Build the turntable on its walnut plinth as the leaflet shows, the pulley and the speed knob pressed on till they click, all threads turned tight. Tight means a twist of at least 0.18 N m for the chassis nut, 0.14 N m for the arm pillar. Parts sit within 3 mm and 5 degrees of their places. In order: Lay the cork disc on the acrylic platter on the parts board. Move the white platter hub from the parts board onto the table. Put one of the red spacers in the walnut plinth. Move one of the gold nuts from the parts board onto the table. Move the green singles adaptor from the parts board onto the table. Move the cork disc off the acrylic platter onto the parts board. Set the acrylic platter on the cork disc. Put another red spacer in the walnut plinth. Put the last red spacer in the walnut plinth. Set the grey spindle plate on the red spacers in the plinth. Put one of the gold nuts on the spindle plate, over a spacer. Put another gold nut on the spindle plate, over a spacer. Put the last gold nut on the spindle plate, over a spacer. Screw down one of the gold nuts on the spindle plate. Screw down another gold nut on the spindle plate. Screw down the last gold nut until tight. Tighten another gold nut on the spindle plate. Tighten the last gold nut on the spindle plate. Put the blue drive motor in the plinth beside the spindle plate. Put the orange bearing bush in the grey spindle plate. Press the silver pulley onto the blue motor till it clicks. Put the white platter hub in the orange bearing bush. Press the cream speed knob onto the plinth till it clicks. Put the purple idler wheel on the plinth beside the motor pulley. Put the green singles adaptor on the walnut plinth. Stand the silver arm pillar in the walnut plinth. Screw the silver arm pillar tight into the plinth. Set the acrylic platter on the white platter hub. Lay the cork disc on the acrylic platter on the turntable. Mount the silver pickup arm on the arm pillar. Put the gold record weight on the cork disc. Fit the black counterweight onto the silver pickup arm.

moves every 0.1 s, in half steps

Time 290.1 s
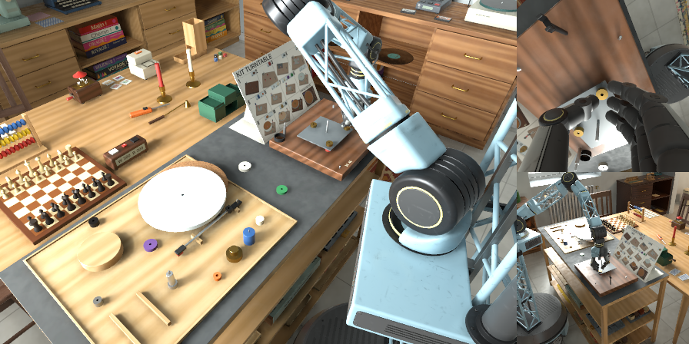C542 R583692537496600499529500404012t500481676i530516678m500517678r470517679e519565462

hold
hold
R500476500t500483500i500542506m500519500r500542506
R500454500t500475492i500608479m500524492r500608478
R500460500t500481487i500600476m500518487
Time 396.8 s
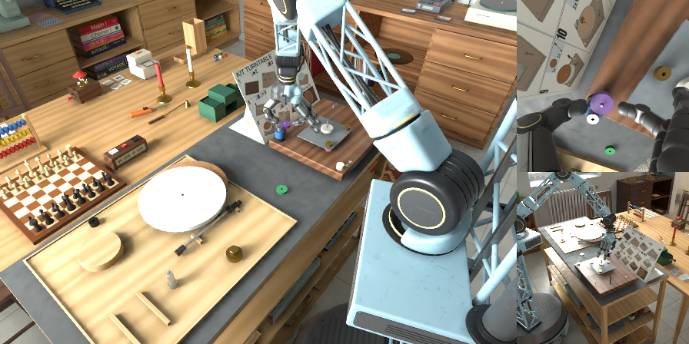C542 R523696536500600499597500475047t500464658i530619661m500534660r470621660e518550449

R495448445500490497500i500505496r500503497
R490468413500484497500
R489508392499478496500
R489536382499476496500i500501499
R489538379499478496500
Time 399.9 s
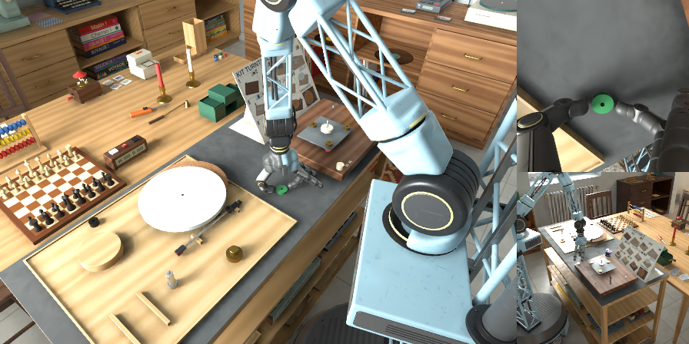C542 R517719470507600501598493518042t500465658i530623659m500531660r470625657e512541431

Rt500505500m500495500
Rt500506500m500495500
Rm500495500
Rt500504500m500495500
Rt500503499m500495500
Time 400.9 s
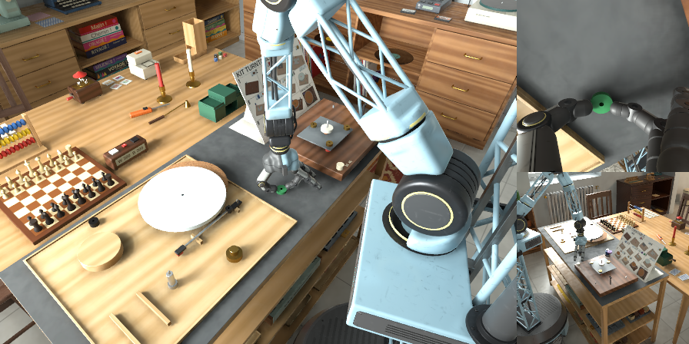C542 R517719470507600501598493518027t500472658i530617664m500522660r470618662e512541431

Ri500492506r500492506
Ri500492505r500492505
Ri500495503r500492505
Ri500496502r500492505
Ri500494503r500492505
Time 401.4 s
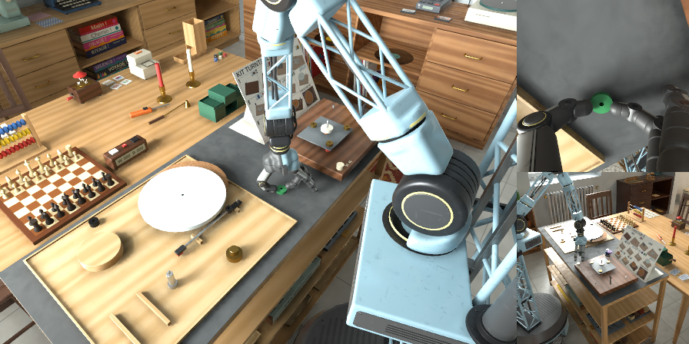C542 R517719470507600501598493518027t500472658i530606671m500522660r470606670e512541431

Ri500494503r500492505
R500502500i500494503r500493503
Ri500494503
hold
Ri500496502r500498501
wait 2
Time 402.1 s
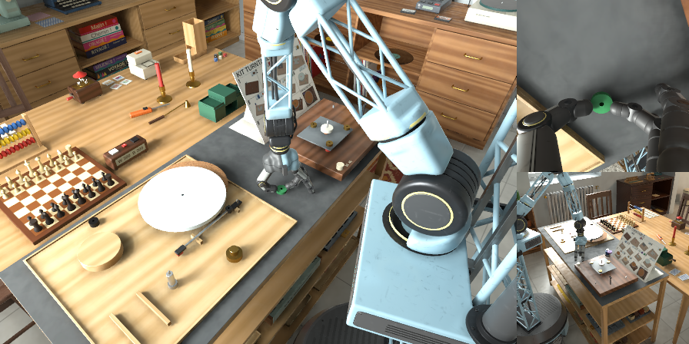C542 R517719470507600501598493518027t500472658i530597676m500522660r470596676e512541431

R501500502
R501498502
R500494500
R500484500
R501446502
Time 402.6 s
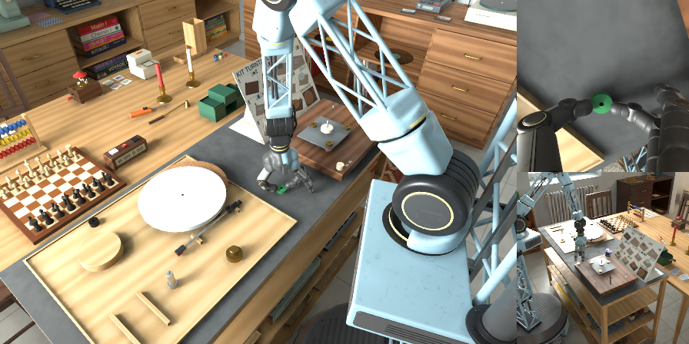C542 R517717471507600501598493518027t500472658i530596676m500522660r470595676e513540429

R508408504
R540400515
R574420533
R604454548
R618480553
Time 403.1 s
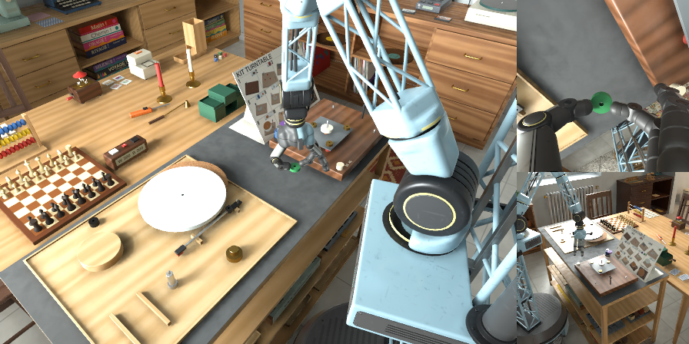C542 R531697477507600501598493518027t500472659i530595676m500522660r470595676e526526421

R618494553
R616498554e564498559
R614500558
R615500565
R612500572
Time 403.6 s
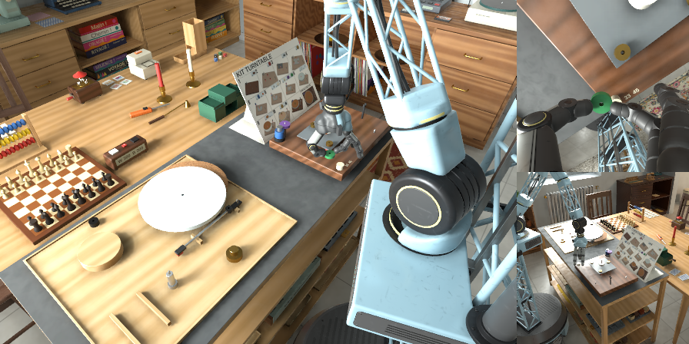C542 R559696490506600500598494518027t500472659i530595676m500522660r470595676e543526437

R608500576
R604498581
R598500586
R595500591
R593500595
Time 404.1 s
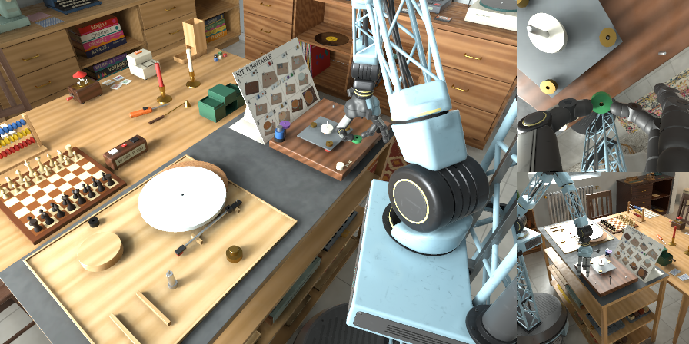C542 R589696514507600500598494518027t500472659i530595676m500522660r470595676e556533453

R588500596
R583504593
R563512570
R540522545
R526526530
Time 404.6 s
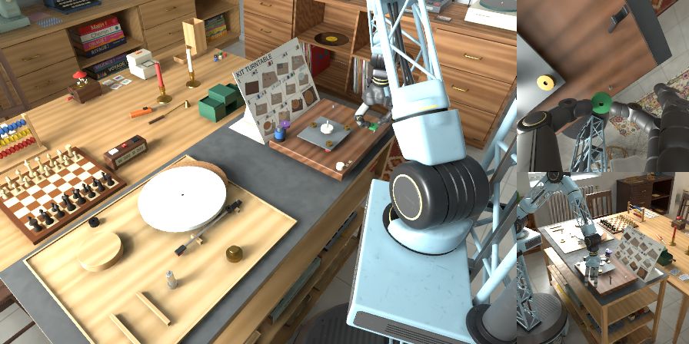C542 R607698534507600500598494518027t500472659i530595676m500522660r470595676e565544467

R523526525
R515518516
hold
R500498500
hold
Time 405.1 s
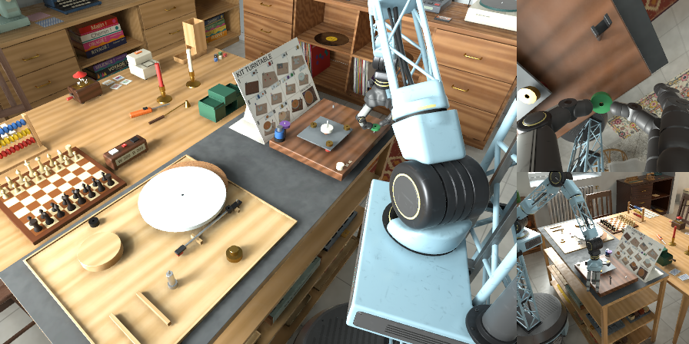C542 R611703538507600500598493518027t500472659i530595676m500522660r470595676e568548471

hold
hold
hold
R499498498
hold
hold
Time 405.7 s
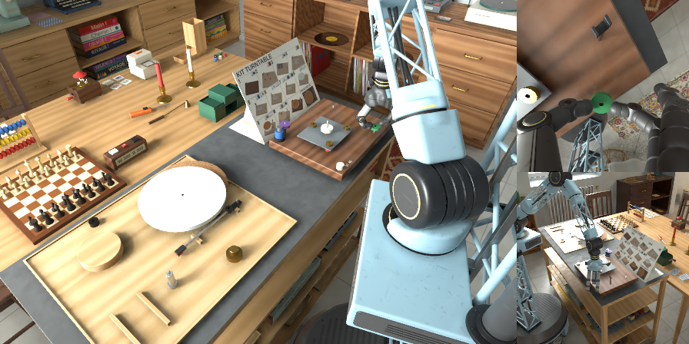C542 R611702538507600501598493518027t500472659i530595676m500522660r470595676e568547471

hold
R500504500
R500506500
R500512500
R500514500
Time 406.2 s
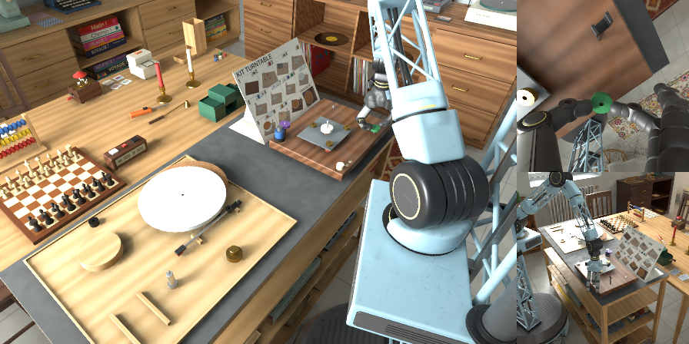C542 R611704538507600501598493518027t500472659i530595676m500522660r470595676e568548471

R500510500
hold
hold
R498508501
R498516501
R498514501
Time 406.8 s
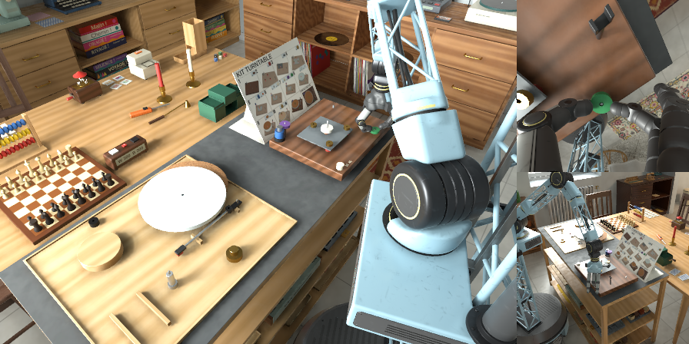C542 R611707538507600501598493518027t500472659i530595676m500522660r470595676e568550473

hold
hold
Rt500509496i500499500m500486494
Rt500503499m500495498
Rt500499500i500501500m500500499
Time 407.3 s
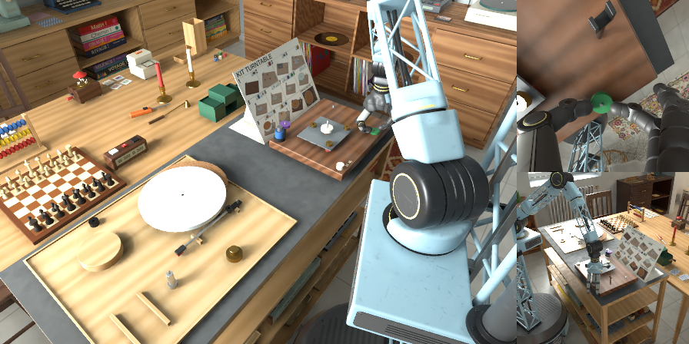C542 R611707538507600501598493518027t500472659i530594676m500522661r470595676e568550473

Ri500501500m500501500
Rt500498500
Rt500498500m500502500
Rt500496500m500503500
Rt500494500i500509495m500508500r500510495
Rt500493500i500517490m500509500r500519490
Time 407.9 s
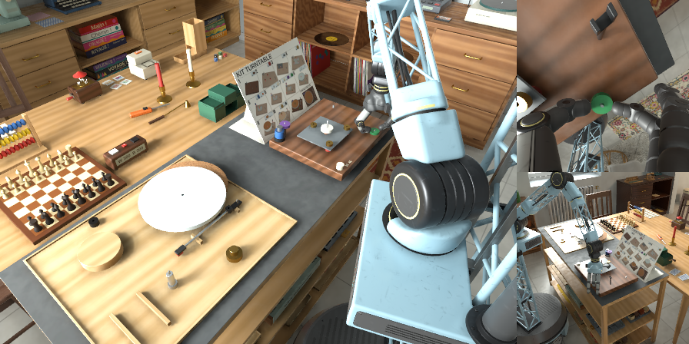C542 R611707538507600501598493518034t500468658i530597676m500526660r470597675e568550473

Rt500496500i500517490r500520488
Ri500516489r500515490
Ri500513490r500510491
R496494495i500510492r500510491
R480462480500498500500r500508493
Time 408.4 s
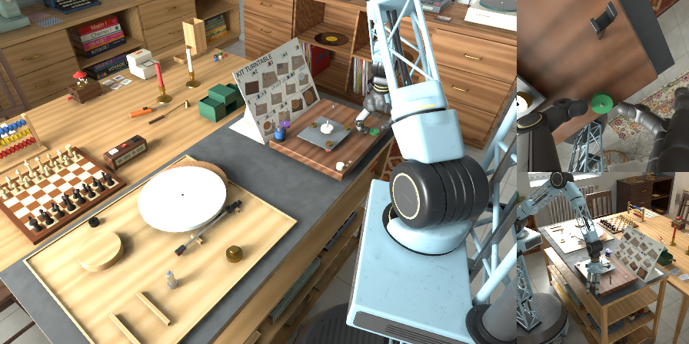C542 R611707538507600501598493518045t500464658i530621660m500533660r470618663e568550473

R458432459500494500500i500503497r500508493
R428438434500490500500r500505496
R409470416498490501500r500503497
R401492410498490501500
R400496408498488501500
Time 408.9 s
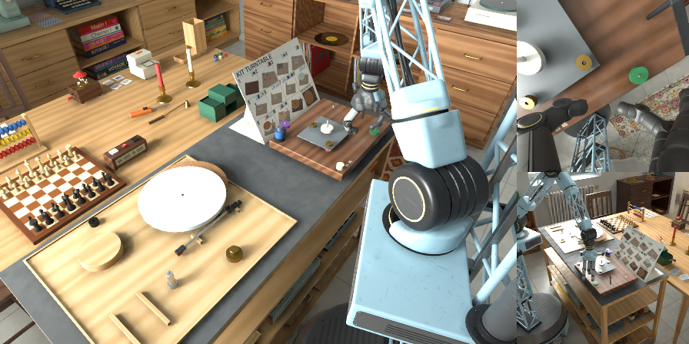C542 R592696521506600502597494525045t500464658i530624657m500533660r470624657e559535456

R399496407498488501500
R400496408498488501500
R400496408498488501500
R400496408497488502500e467470439
R400496408497488502500e469474441
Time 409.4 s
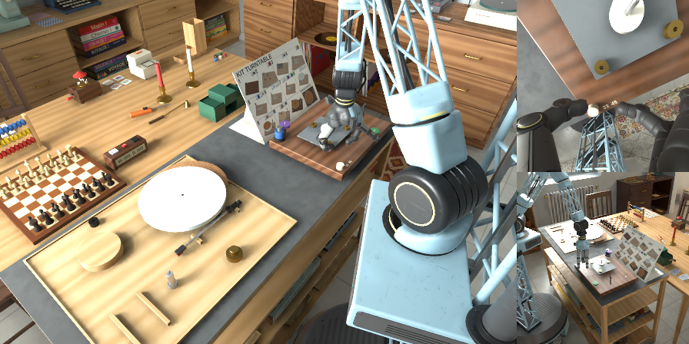C542 R565695496505600502593494536045t500464658i530624657m500533660r470625657e548526439

R400496408498488501500e465478439
R400496408498488501500
R400498408498488501500
R400496408497490502500
R401496407497490502500
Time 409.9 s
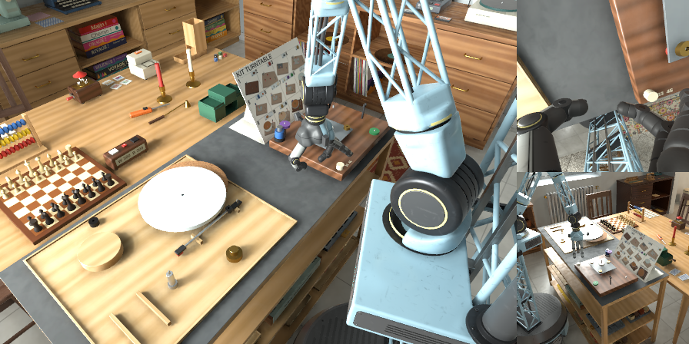C542 R539694472504600502589495545045t500464658i530624657m500533660r470625657e538520422

R403496409498488501500
R404498413498488501500e480490445
R404498413498488501500e498490461
R406496413498488504500e500490467
R405494412498490504500e485494458
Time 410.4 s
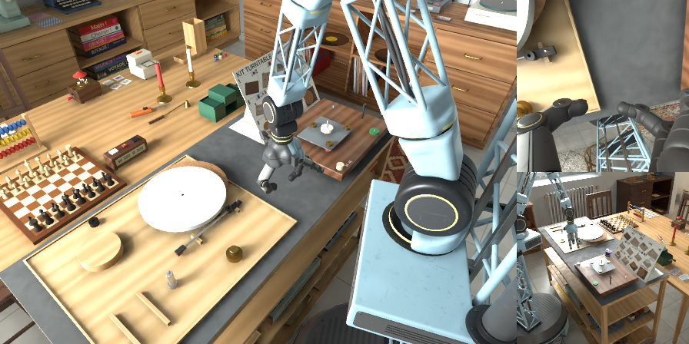C542 R513694448503600502584496555045t500464658i530624657m500533660r470625657e532518407

R405496412497490502500e473500450
R402498411498488501500e470504445
R402496411498488501500e470506445
R400496408497488502500e470508445
R400496408497488502500e470510445
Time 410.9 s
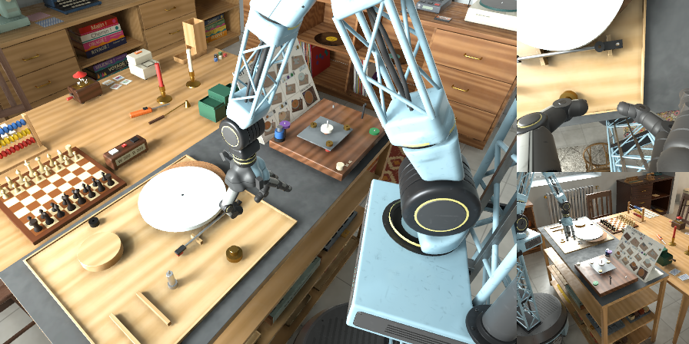C542 R487693424503600501578497563045t500464658i530624657m500533660r470625657e523519391

R400496408497488502500e470512445
R401496407500488503500e469514448
R401496407500488503500e469516451
R400496408497488502500e467520452
R401498410497488502500e466524453
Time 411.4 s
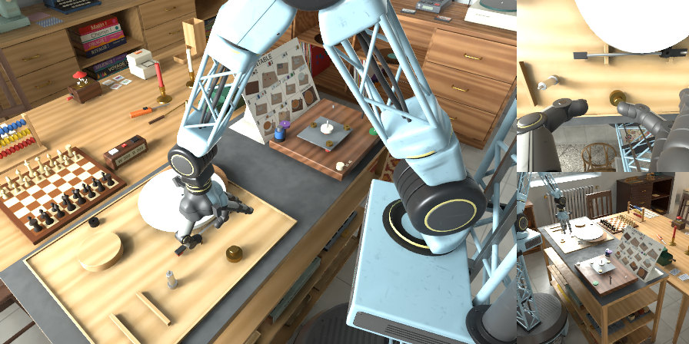C542 R461692400502600501570498571045t500464658i530624657m500533660r470625657e514523376

R402498411498488501500e467526455
R423506428498492501500
R449514451500494503500
R464520467498496504500
R468520469497496502500
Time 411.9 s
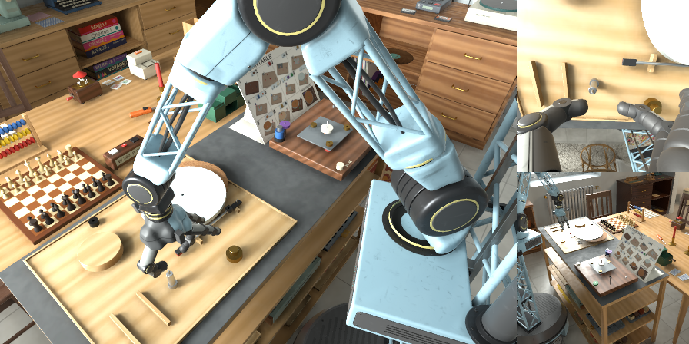C542 R443694383501600500565499576045t500464658i530624657m500533660r470625657e506530367

R477516480
R491506492
hold
R501498502
hold
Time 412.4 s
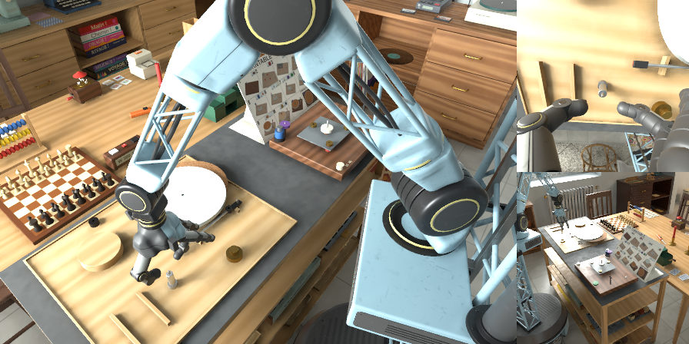C542 R440696380501600499564500577045t500464658i530624657m500533660r470625657e504532366

hold
hold
R501500502
hold
hold
R498522501t500499500m500499500
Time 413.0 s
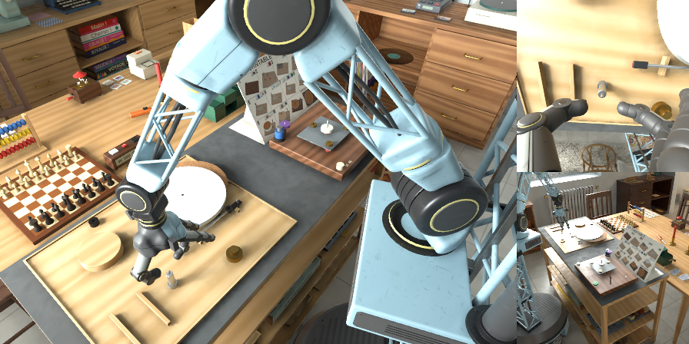C542 R440696380500600499564500577045t500464658i530624657m500533660r470625657e504532366

R497544502t500503500m500495500
R497554502
R500550500
R502548499t500504500
R500544500t500503499i500499501m500497499r500499501
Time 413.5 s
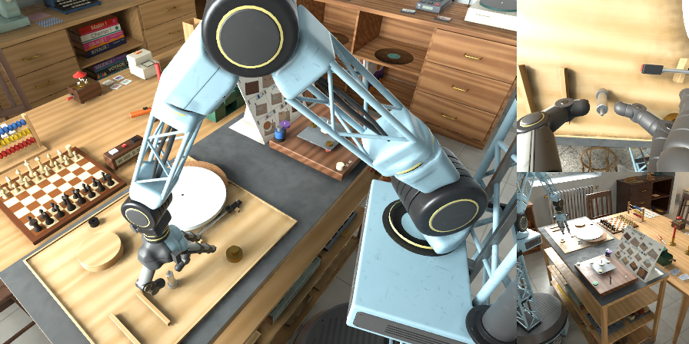C542 R439710381501600499564500577037t500468658i530624657m500528660r470625657e495540367

R500528500t500501500i500501500m500499500r500500501
Rt500501500m500501500
Rt500501500m500501500
hold
Rt500502500m500498500r500501499
Rt500505500m500495500
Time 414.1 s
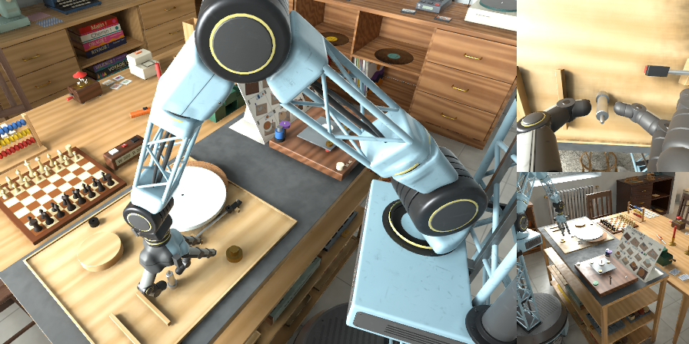C542 R439712381500600499564500577034t500470658i530625657m500527660r470624658e493542367

Rt500505500
Rt500504500m500495500
Rt500503500m500495500
Rt500503500m500495500
Rt500503500m500495500
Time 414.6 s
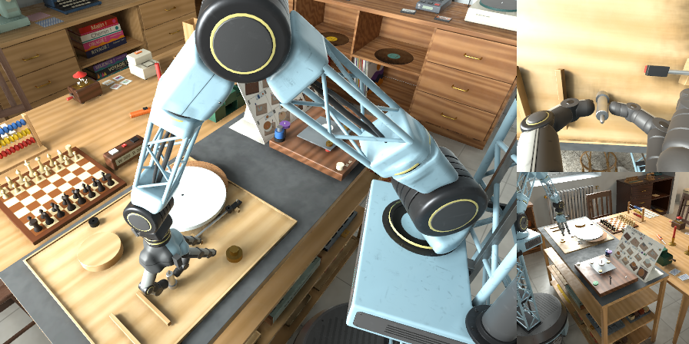C542 R439712381500600499564500577020t500475658i530625657m500519660r470623658e493542367

Rt500504500m500495500
Rt500504499m500495500
Rt500504499m500495500
Rt500501498i500499501m500496498r500501499
Rt500505497i500496503m500490494r500498502
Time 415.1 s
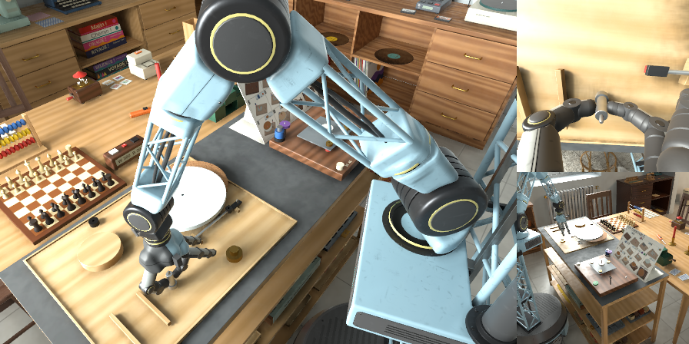C542 R439712381500600499564500577014t500478658i530625657m500515660r470623659e493542367

Rt500510494i500492507m500484489r500494505
Rt500511494i500493506m500483489r500491507
Rt500512494i500492506m500482490r500491507
Rt500511495i500492506r500494504
Ri500492506r500497502
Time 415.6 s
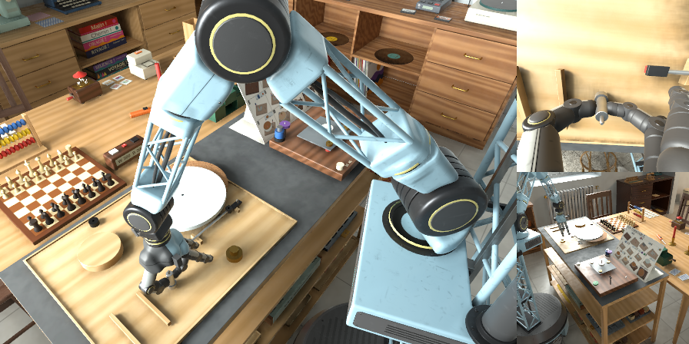C542 R439712381500600499564500577012t500479657i530613667m500514659r470608670e493542367

Ri500492505
Ri500493505
R501492504500498500500
R512452519500490500500i500496502r500502498
R525414539500480500500i500501499
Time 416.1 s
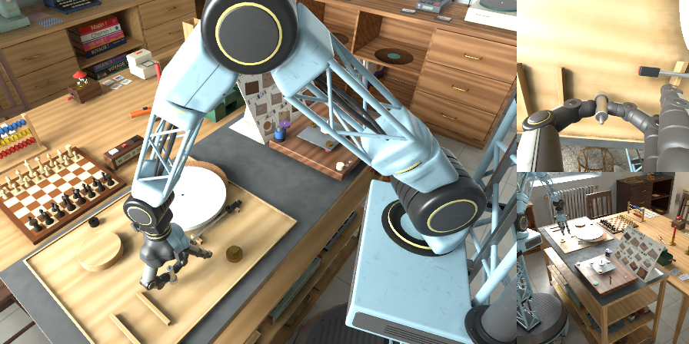C542 R441706383500600500560500580012t500479657i530604673m500514659r470604673e496539368

R548422567500466500500
R562458591502454499500i500498501
R566484601502448499500
R565490599500450500500e538476590
R565492592499452498500e536482588
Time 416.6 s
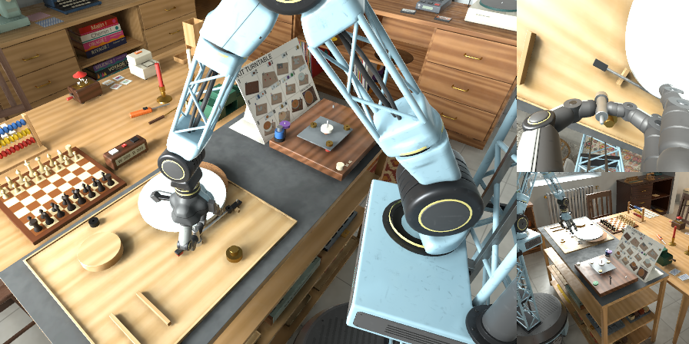C542 R457697406500600500522500598012t500479657i530602673m500514659r470602674e510527386

R562494591500452497500i500498501
R560494590500454497500
R559494588500456500500
R562494589500456500500i500498501
R561494587500456500500
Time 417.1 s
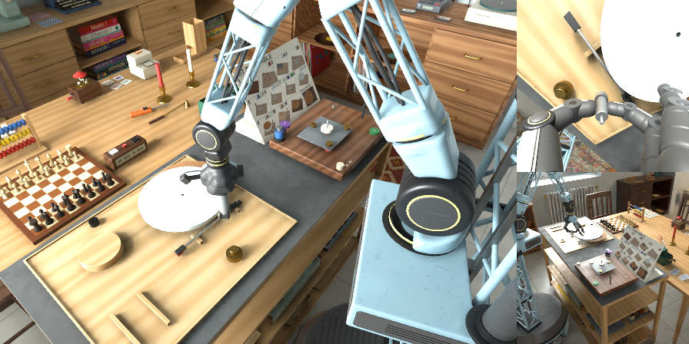C542 R473695430500600500479500598012t500479657i530600674m500514659r470602674e521524406

R558494584502456499500
R556494584502456499500
R556494584500458500500
R556494584499458498500
R558494584502458499500
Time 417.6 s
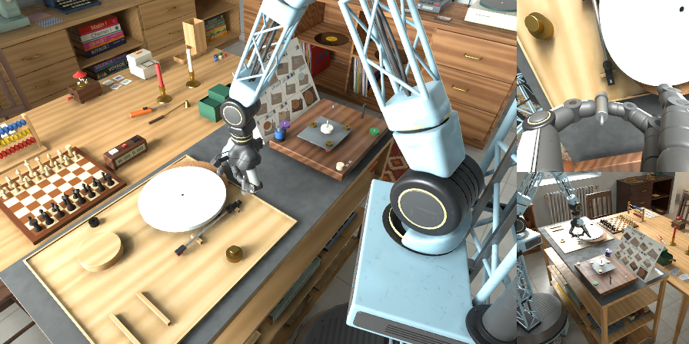C542 R488694452500600500442500581012t500479657i530600675m500514659r470602674e533523422

R557494582502458499500
R557494582500458500500
R557494585500456500500
R558494584500456500500
R558494584502456499500
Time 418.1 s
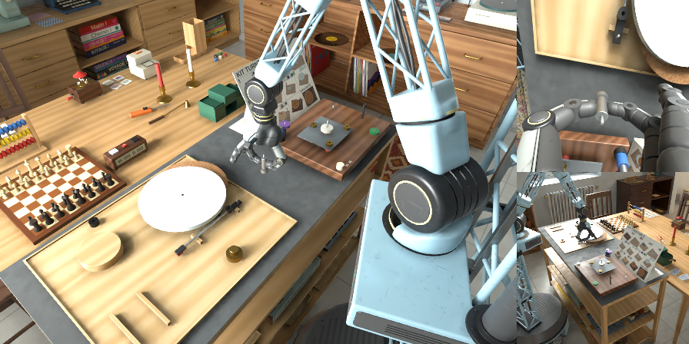C542 R503692474500600500414500551012t500479657i530600675m500514659r470602674e548524436

R560494585502456499500
R559494588500454500500
R562494591500454500500
R564494595500452500500
R568494596502450499500
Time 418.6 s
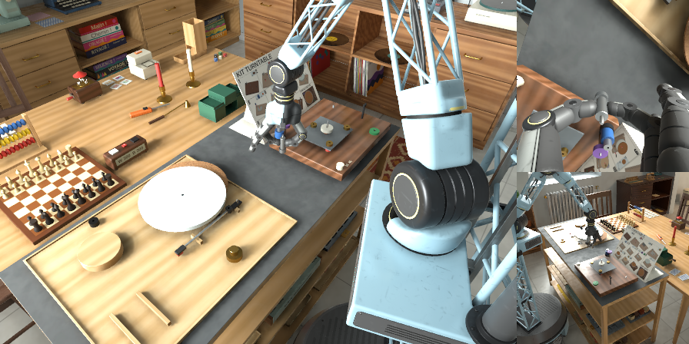C542 R518691496500600500401500514012t500479657i530600675m500514659r470602674e565527449

R570492602502448499500
R574492607500444500500e586534552
R579494613500440500500
R581494617502440499500
R577492615503440500500
